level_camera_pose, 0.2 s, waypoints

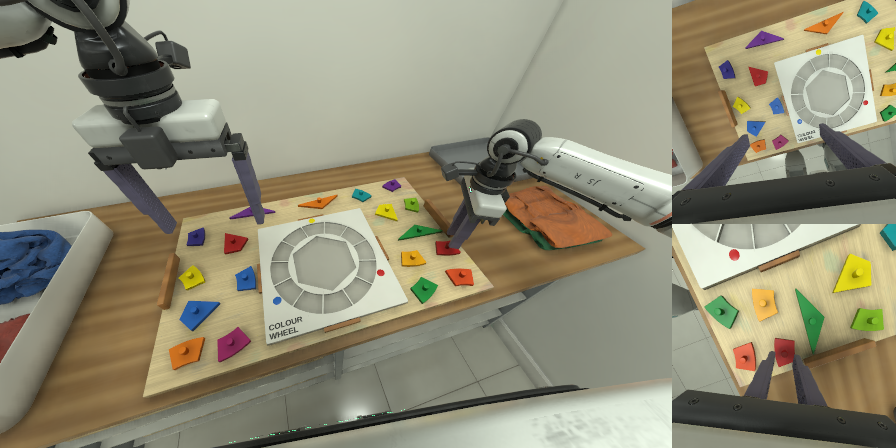R 303 449 358, 0 100 -1, 21 1 98, 32. L -193 258 243, 0 100 0, 99 0 14, 128. Base. Camera 520, 0 74 67, 100 0 0
R576612340500600499521501598032 L452565311500600500599500514128 B500500500

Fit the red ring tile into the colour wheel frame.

R576612340500600500521500598030 B500500501
